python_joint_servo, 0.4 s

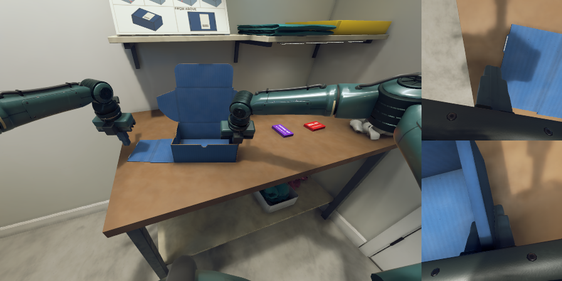R joints 105 34 -112 91 84 -68 68, 568 -170 24, 33 -5 -94, -14 -99 0, 9. L joints 101 31 -107 63 100 -75 22, 624 236 43, 17 -3 -99, -15 -99 0, 0. Torso joints 248. Base. Head -9 36. Camera 115 -13 391, 80 -12 -59, -15 -99 0
right.servo_j([1.838, 0.586, -1.963, 1.594, 1.471, -1.184, 1.180])
right.gripper.move(0.009)
left.servo_j([1.771, 0.547, -1.872, 1.106, 1.752, -1.315, 0.381])
left.gripper.move(0.000)
torso.move(0.248)
base.move(0.000, 0.000, 0.000)
head.move(-0.150, 0.633)

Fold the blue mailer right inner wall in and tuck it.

right.servo_j([1.833, 0.589, -1.969, 1.600, 1.454, -1.173, 1.187])
right.gripper.move(0.007)
left.servo_j([1.739, 0.543, -1.872, 1.094, 1.739, -1.291, 0.376])
left.gripper.move(0.002)
